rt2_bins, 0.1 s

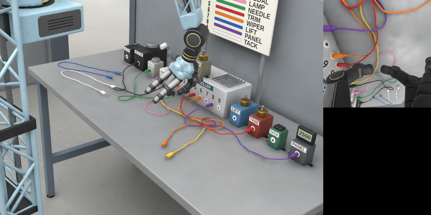R 669 -56 83, -4 28 -96, -98 18 9, 17, tips 0 -21 158, 30 125 157, 0 19 160, -30 125 157. Camera -595 -1159 866, 65 61 -45, 70 -72 4

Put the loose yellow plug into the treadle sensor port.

0 128 129 123 128 128 132 227 128 128 128 128 128 128 128 128 128 128 128 128
